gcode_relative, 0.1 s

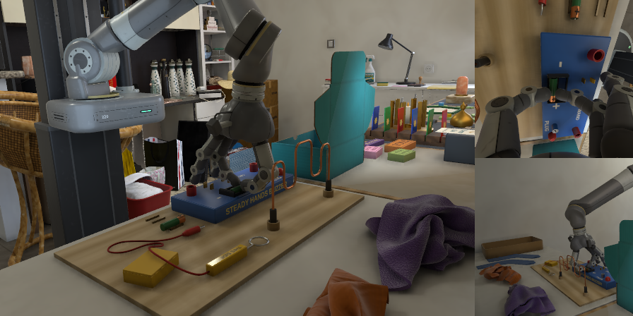R 630 8 850, -15 -2 -99, -98 -10 15, 6, tips 0 -17 159, 30 94 176, 0 12 161, -30 94 176. Base. Camera 1173 -512 1098, -70 67 -25, 69 72 -3

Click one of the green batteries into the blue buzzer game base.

G91 G1 X0.4 Y-0.3 Z2.0 A0.0 B0.0 C0.0 S14.0
M100 (thumb) 0.0 -1.4 -0.7
M100 (middle) 0.0 1.9 -0.1
